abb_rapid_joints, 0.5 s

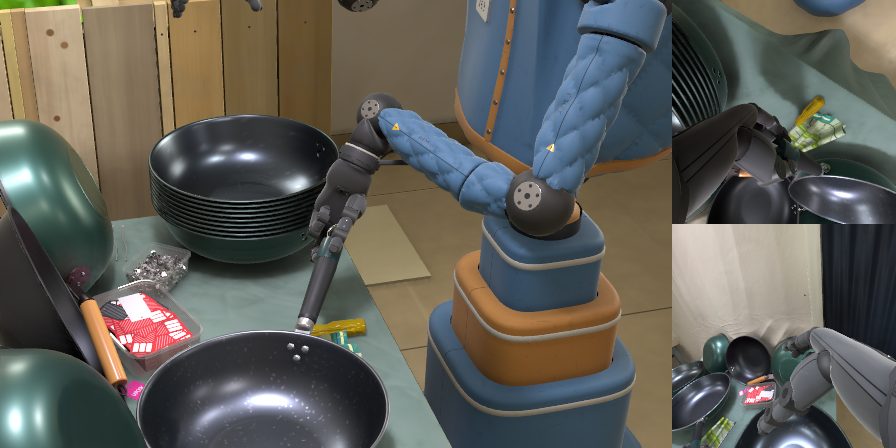R joints 40 31 -17 112 59 -68 49, 550 -128 419, 6 76 -64, 99 4 15, 96, tips 17 -13 122, 29 106 123, 6 107 125, -18 107 121. L joints 30 22 -60 107 -5 -101 -50, 452 197 135, 50 80 -34, -22 50 84, 24, tips 17 -27 123, 25 -68 125, 6 -68 124, -14 -42 56. Torso joints 413. Camera 828 1543 1008, -24 -83 -51, -96 27 1
T_ROB_R: MoveAbsJ [40.3,30.9,-17.5,112.3,59.3,-68.1,49.4], vmax, fine, tool0;
T_ROB_R: g_MoveTo 96.0;
T_ROB_R: Set_thumb [16.8,-12.7,121.9];
T_ROB_R: Set_index [29.1,106.0,123.5];
T_ROB_R: Set_middle [5.6,107.0,124.6];
T_ROB_R: Set_ring [-18.0,106.8,121.1];
T_ROB_L: MoveAbsJ [30.3,21.7,-60.0,106.6,-5.4,-101.5,-49.8], vmax, fine, tool0;
T_ROB_L: g_MoveTo 24.1;
T_ROB_L: Set_thumb [16.7,-27.2,123.1];
T_ROB_L: Set_index [25.4,-68.1,124.7];
T_ROB_L: Set_middle [5.6,-67.6,123.9];
T_ROB_L: Set_ring [-13.5,-42.2,56.4];
Set_torso [412.9];

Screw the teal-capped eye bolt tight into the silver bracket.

T_ROB_R: MoveAbsJ [40.3,30.9,-17.4,112.4,59.4,-68.2,49.4], vmax, fine, tool0;
T_ROB_L: MoveAbsJ [33.6,19.5,-60.5,102.5,0.8,-107.0,-58.1], vmax, fine, tool0;
T_ROB_L: g_MoveTo 9.6;
T_ROB_L: Set_thumb [17.6,-39.2,120.1];
T_ROB_L: Set_index [24.4,-62.0,122.7];
T_ROB_L: Set_middle [5.6,-62.6,121.9];
T_ROB_L: Set_ring [-13.5,-43.2,56.4];
